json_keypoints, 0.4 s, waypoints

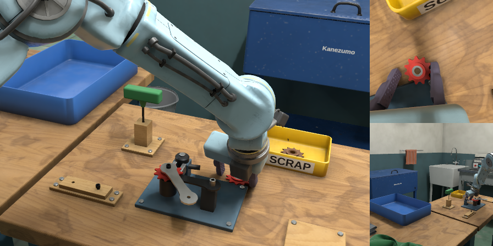R 619 -362 816, 37 -7 -93, -19 -98 0, 55. Camera -14 -439 1272, 83 27 -48, 33 -94 4
{"arm": {"points": [574.6, -353.9, 926.8, 625.8, -325.2, 815.8, 612.0, -398.5, 815.5]}}

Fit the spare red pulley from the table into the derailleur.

{"arm": {"points": [574.7, -354.0, 926.8, 622.3, -344.7, 815.7, 615.8, -379.2, 815.5]}}
